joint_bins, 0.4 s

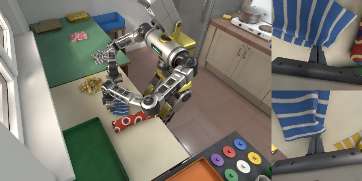R joints 47 39 -67 118 58 -99 173, 349 -133 14, 0 0 -100, 97 -23 0, 2. L joints 73 17 -91 85 75 -83 50, 449 35 14, 0 1 -100, 33 95 1, 3. Torso joints 374. Base. Camera 645 728 919, -33 -61 -72, -88 47 0

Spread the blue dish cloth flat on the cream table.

132 129 128 132 132 125 119 13 130 130 129 133 129 125 132 12 128 128 128 128
